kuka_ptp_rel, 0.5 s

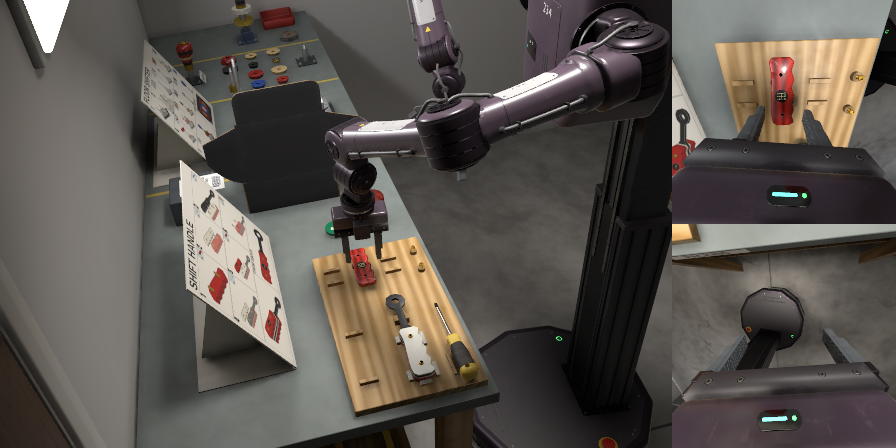R joints -66 147 7 134 -11 -18 146, 254 -209 933, 0 18 -98, 17 -97 -17, 110. L joints 83 17 -111 76 -66 -2 61, 507 73 933, 0 0 -100, -100 -1 0, 54. Torso joints 879. Base. Camera 553 1126 1851, 0 -79 -62, -99 8 -10

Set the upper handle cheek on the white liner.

R: PTP_REL {A1 0.01, A2 -0.07, A3 -0.11, A4 -0.03, A5 0.09, A6 0.04, A7 -0.14}
L: PTP_REL {A1 -1.61, A2 -3.30, A3 -0.18, A4 -4.31, A5 0.43, A6 0.25, A7 -0.15}
